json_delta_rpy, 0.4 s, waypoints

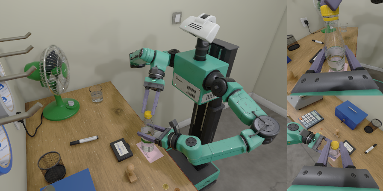R 465 163 224, 52 48 -70, 68 -73 1, 30. L 473 149 110, 38 -90 -21, -92 -39 0, 57. Camera 759 661 701, -40 -72 -57, -88 48 0

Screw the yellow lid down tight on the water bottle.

{"right": {"position": {"x": 0.5, "y": 0.2, "z": -1.0}, "rotation": {"roll": 0.0, "pitch": 0.2, "yaw": -17.7}, "grip": 0.26}, "left": {"position": {"x": 0.2, "y": 0.1, "z": 0.1}, "rotation": {"roll": 0.1, "pitch": 0.2, "yaw": 0.1}, "grip": 0.65}}
